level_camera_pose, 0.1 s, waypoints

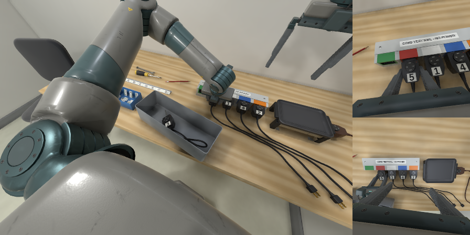R 398 229 378, 0 100 -1, 84 0 -54, 128. L 209 472 467, 21 86 46, 91 0 -41, 55. Camera 1360, 0 80 59, 100 0 0
R600557345500600499584500446128 L552618367521586546591500459055

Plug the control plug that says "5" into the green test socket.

R599557344500600500584500446128 L550618361520587545591500460044
